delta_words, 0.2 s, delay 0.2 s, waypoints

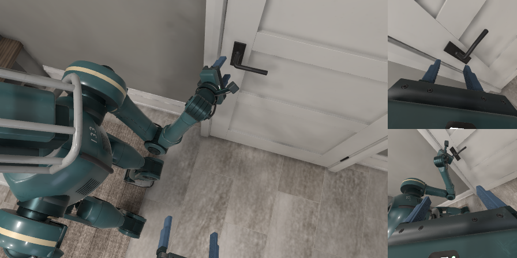R -11 746 12, 9 43 90, 86 42 -29, 110. L 91 875 509, 41 38 83, 26 82 -51, 55. Camera 1971, -1 94 33, 100 1 0

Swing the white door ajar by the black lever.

R right 0 L right 19 down 29 near 12 tipnear 1 cw 6 tipleft 2
